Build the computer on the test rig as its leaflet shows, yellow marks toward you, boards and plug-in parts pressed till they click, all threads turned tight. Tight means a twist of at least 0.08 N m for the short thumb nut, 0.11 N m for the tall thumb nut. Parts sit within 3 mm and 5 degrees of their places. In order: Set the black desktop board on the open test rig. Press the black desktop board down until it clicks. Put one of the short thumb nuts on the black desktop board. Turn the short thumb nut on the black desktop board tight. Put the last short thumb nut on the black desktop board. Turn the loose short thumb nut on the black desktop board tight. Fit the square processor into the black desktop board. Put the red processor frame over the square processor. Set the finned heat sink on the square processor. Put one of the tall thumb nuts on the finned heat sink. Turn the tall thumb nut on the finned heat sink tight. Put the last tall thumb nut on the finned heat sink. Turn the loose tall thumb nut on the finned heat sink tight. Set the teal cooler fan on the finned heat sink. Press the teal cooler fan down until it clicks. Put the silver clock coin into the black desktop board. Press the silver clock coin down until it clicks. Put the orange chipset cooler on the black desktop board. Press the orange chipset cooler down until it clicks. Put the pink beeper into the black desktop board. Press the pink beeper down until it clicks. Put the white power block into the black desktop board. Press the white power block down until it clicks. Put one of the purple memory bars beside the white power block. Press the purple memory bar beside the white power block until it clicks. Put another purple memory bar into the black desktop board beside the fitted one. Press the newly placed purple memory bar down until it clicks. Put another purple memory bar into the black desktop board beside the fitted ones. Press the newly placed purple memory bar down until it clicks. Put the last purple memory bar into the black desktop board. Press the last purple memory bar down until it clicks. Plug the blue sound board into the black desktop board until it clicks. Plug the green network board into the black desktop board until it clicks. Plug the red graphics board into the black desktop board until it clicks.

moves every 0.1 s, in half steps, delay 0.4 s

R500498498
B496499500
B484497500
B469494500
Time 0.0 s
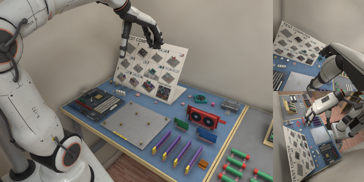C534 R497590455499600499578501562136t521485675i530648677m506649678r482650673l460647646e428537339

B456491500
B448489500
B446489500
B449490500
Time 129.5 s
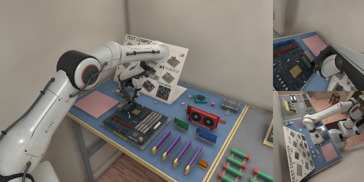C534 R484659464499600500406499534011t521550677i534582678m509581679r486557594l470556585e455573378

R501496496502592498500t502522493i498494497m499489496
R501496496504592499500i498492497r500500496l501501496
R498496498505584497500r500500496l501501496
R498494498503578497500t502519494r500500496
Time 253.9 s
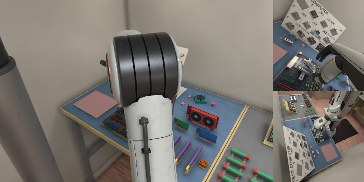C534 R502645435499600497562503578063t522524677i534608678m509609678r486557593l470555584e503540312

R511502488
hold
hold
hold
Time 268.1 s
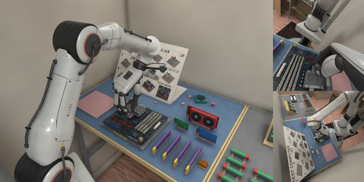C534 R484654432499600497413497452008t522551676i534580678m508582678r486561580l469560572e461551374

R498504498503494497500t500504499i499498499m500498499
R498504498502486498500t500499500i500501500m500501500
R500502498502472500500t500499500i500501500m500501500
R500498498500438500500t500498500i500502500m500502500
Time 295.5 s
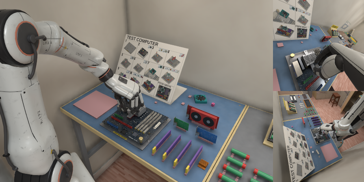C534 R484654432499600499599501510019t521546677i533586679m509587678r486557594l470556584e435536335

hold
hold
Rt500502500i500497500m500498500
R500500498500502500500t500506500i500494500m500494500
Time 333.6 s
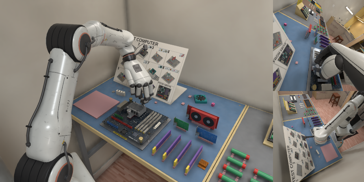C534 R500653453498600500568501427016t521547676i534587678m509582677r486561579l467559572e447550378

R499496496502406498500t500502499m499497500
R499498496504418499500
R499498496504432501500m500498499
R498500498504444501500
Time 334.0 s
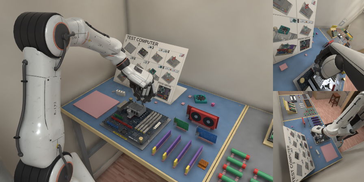C534 R500653453499600498600501496015t522547676i534587678m509581677r486561579l468559572e442540359

R500500498504468501500
Rm501499500
R500498500502500500500m501500500
hold
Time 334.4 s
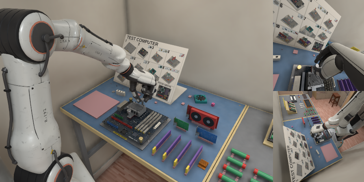C534 R500654452499600498585502553014t522548676i534587678m508580676r486561579l468559572e441537348

hold
hold
hold
Rt499499501i500498500m500502502r500498506l502498506
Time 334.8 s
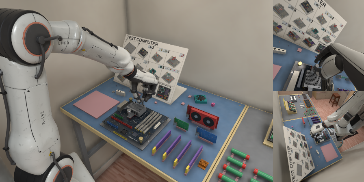C534 R500654452500600499579501561014t522548676i534587678m509580676r486561579l468559572e441537347

R498498500500506500500t499498501i500494500r500496515l502496513
R498500500500512500500i500494500m500502501r500497513
R500502500500522500500t500499500i500494500
R500502498500548502500
R498500498500576500500t501508498i499496498m500496498r500500499l501500499
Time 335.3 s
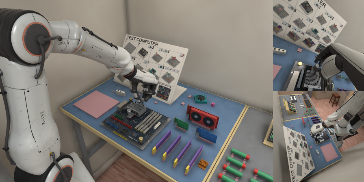C534 R500654452500600499580501560015t521547677i534585678m509582678r486558587l469556579e440537347

R500500500500590500500t501515496i498494497m500492497r500500496l501500496
R500500500498594500500t502519494i498491496m499489496
R500498498498598500500t502517495m499490496r500500496l501501496
R500500498498602500500r500500496l501501496
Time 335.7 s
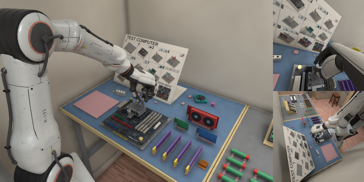C534 R500654453499600500595501530013t521548676i534580679m509583678r486557594l470555585e441538352

R502500498498602500500r500501496
R502500498498600502500r500501496l500501497
R501500496498600502500r500501496l500501497
R501500496498602502500
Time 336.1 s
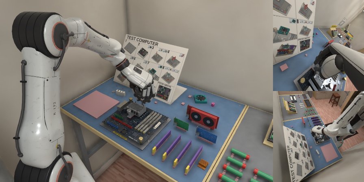C534 R500654453500600501591501459009t522550676i534579678m509582678r486557588l470556579e444545371

R501500496498604502500i498493498r500501496l500501497
R501500496500602502500
R501500496500600500500
R501502496500604500500t501516495i498493497r499502499l500501499
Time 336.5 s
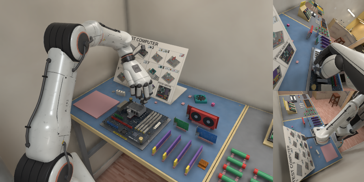C534 R500654453500600500538500408009t522550676i534579677m509582678r486558583l470557575e452558388

R501502496500600502500
R501500496502596502500
R501500496502592502500r500502499
R501500496502588500500
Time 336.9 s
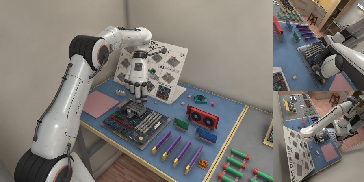C534 R500654453500600500473500404009t521550676i534579678m509582678r486558581l469558573e461567394

R500500498502564500500
R500500498502530502500
hold
hold
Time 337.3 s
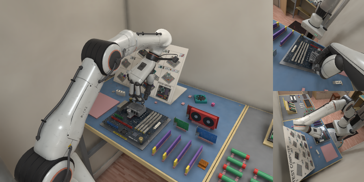C534 R500654453500600499413500450009t521551676i534579677m509582678r486561580l469559573e471568390

hold
R500500498500500498500t501511497i499495498m500493497
R500500498500496498500t500503499i500498499m500498499
R500500498500486500500t500499500i500501500m500501500
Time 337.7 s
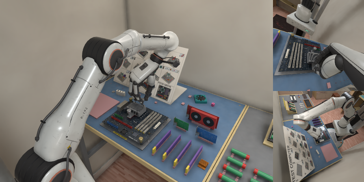C534 R500654453499600500408499462009t521551676i534580678m509582678r486561580l469559572e473567388

R500498498500474500500t500498500m500501500
R498496498498448500500t500498500i499501500m500501500
R497496497498424500500t500498500i500501500m500502500
R498496500498412498500
R498496500498404498500i500501500
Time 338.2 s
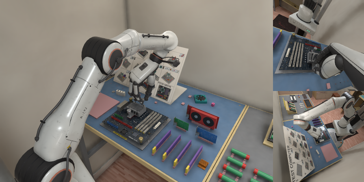C534 R500654453499600500411500454012t522550676i534582678m509584678r486561580l469559572e472568389

R496496499497396497500t500501500
R497496497497390497500
R497496497497388497500t499500500i500502500r500499502l500499502
R497496497499388496500t500499500r500500504l500500504
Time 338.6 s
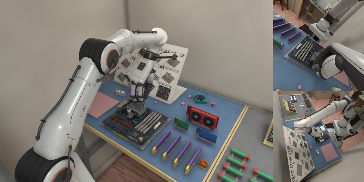C534 R500653453499600502451501413016t522548676i534583678m509586678r486561580l469559572e465568394

R497496497501390496500i500502500r500500504
R497494497500392498500r500499503l501500502
R498494498500394498500l501499501
R497496495501398496500m500501500r500498503l500499501
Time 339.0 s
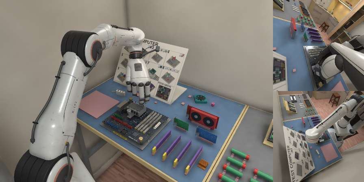C534 R500653453498600500533501406016t521548676i534585678m509586678r486561581l469559574e452557387

R497496495501402496500r500499502l500499501
R499496496502404498500l501499501
R499498494504410499500l501499501
R499498494504420499500r500499501l501499502
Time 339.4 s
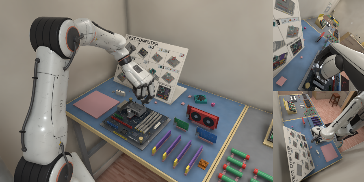C534 R500653453498600499591502459018t522547676i534586678m509586678r486560585l469558577e444544369

R499498496502430498500
R501498496502442500500r500500503l500500502
R501498496502468500500r500500503l500500502
R503496497504490499500t499499501r500500503l501499503
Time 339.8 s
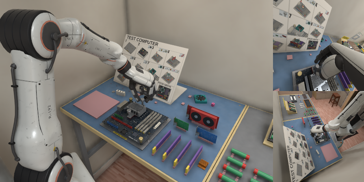C534 R500654453499600499598501522018t522547676i534586678m509587678r486559587l469557578e441539355

Rr500500503l501499504
hold
Rt500504500i500497500m500496500r500499503
R500498498500502502500t500506500i500495500m500494500
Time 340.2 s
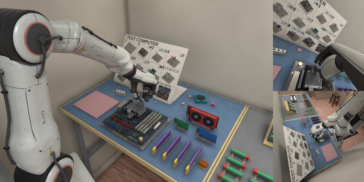C534 R499654452500600499579501561018t522547676i534586678m509587678r486558590l469556581e441537347

R500498498500504502500t500506500m500494500
R500500498500510500500t500501500i500495500m500498500
R500500498500522500500t501506498i499498499m500497498r500500499
R500500500500550500500t501513496i498496498m500494497r500500496l500501497
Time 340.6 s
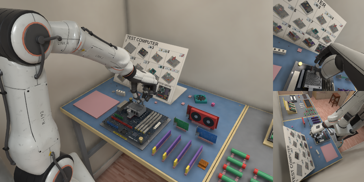C534 R500654452500600500580500560015t521548677i534584678m509585678r486557594l470555584e441537347

R500500500498576500500t502520493i498493497m500492496l501500496
R500500500498588498500t502520493i498491497m500492496r500500496l501501496
R500500500498592498500r500500496l501501496
R502500500498596500500r499500496
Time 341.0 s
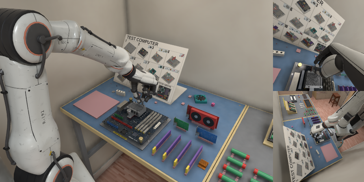C534 R500654452499600500587501549011t521550677i534582678m509582678r486557594l470555584e441538350

R502500500498598502500r499501496l500501497
R504500501498600502500r500501496l500501497
R504500499498598502500
R502500498498598502500r500501496l500501497
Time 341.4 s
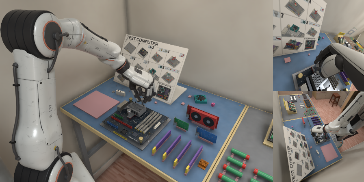C534 R499654452500600500599500483009t521551676i534581678m509581678r486557588l470557579e443543366

R503500497500600502500
R505500497500600502500
R505500497500600502500r499502498l500501498
R503500497500598502500
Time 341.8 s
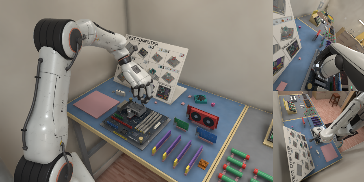C534 R499654453500600500567500426009t521551676i534581678m509581678r486558584l470558576e448552381

R503500495502598502500
R503500495502596502500
R503500495502594502500
R503500495502588502500
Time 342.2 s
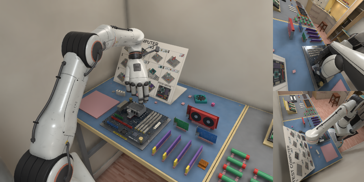C534 R500654453501600499489499401009t520551676i534581678m509581678r486559580l469559573e461567395

R503500495504586501500
R501500494504558501500
R501500496504526501500
R501500496
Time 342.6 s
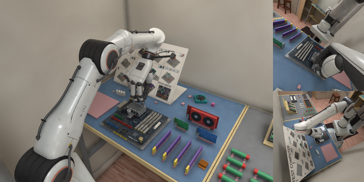C534 R500654453500600498426499433009t520551676i534581678m509581677r486560580l469560572e471570392

hold
hold
hold
hold
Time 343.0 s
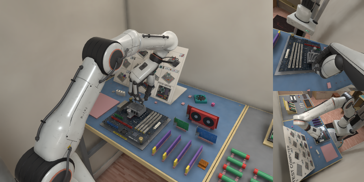C534 R500654453500600499407499463009t520551676i534581678m509581677r486560580l469560572e472567388

R501500496502498500500t502511497i499496498m500495498
R501500496502494500500t500501500i500499500m500499500
R501500496500484500500t500499500i500501500m500501500
R501498496500472500500t500499500i500501500m500502500
R500498498500446500500t500498500i500502500m500502500
R500496498500422500500t500498500i500503500m500503500
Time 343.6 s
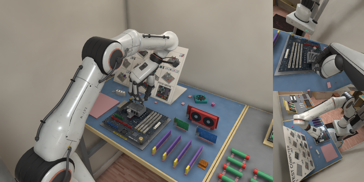C534 R500654453500600500408499462010t520551676i534581678m509582678r486560580l469560572e472567388

R498496500500408500500t500498499
R498496500500402498500
R498496500498394498500r500499501l500499501
R497496497497388497500i500501500r501500505l500498505
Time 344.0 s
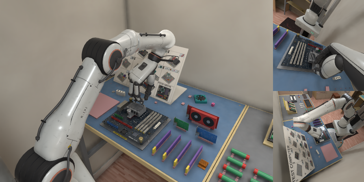C534 R500654453499600500424500435015t520548677i534583678m509585678r486560580l469560572e469570392

R497498497498384498500t501500501r501499505l500498504
R498496500498384498500r500498510l501498507
R498494500498388498500l501500505
R496496499500388498500r499499506l500501504
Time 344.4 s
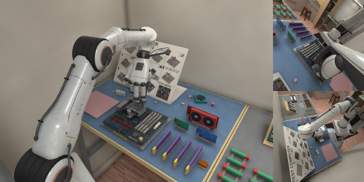C534 R500653453499600501488501401018t520546676i534585678m509586678r486559580l468559573e458564392

R497496497500394498500r500500503l500500502
R497496497500398498500r500500502l500499502
R497496497502400498500
R497498495502400500500l501499501
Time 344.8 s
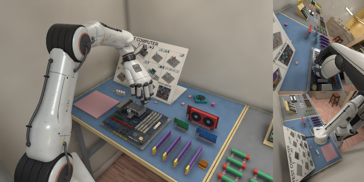C534 R500653453499600500568500426019t521546677i534586678m509586678r486557591l469557581e447550379

R497498493502404500500l501499501
R499498496502418498500l501499501
R498498498504430499500l501499501
R498498498504442501500
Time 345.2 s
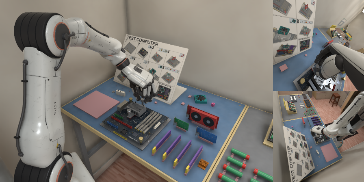C534 R500654453499600499600501496019t521546677i534586678m509586678r486557593l469557583e442540359

R501496496504466501500
hold
R500498498502498500500
hold
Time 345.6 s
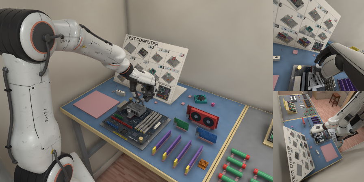C534 R500654453500600498585501552018t521547677i534586678m509586678r486557593l470555584e441537348

hold
R500498498500502500500t500504500i500497500m500497500
R500498498500504500500t500505500i500496500m500495500
R498500498500510500500t500506500i500495500m500495500
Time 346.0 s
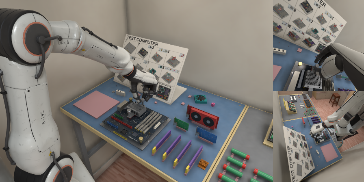C534 R500654452499600499579501561018t521547677i534586678m509586678r486557593l470555584e441537347

R498500498500520500500t500500499i500495500m500495500
R500500500500546500500t500503499i499500500m500499499
R500500500500574500500t501510498i499497499m500496498r500500499l500501499
R500500500500588500500t502517496i498495498m499494497r500500496l500501497
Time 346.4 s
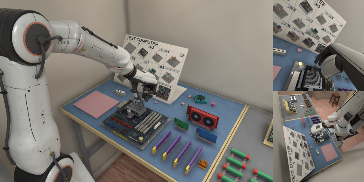C534 R500654452499600499581501559013t521549677i534583678m509583678r486557593l470555584e441537347

R500500500498592500500t503521493i498491497m499491496l501501496
R502500500496596499500r500500496l501501496
R502500500496600499500t503521493i499491497m500491496r500500496l501501497
R502500500498598500500r500500496l501501497
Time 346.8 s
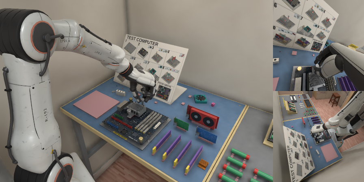C534 R500654452499600500598501521011t521550677i534582678m509582678r486557593l470556583e441539356

R502500498498600502500r500501496l500501497
R504500499498600502500r500501496l500501497
R504500499500602502500
R505500497500598502500r499501496l500501497
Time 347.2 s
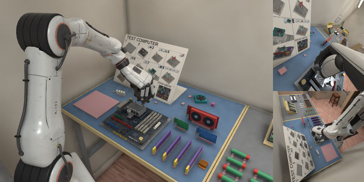C534 R499654453500600500586500450009t521551677i534581678m509581678r486557587l470557578e445548376

R505500497500598502500
R503500497500600502500
R503502495502600502500r500502499l500501499
R503502495502598502500
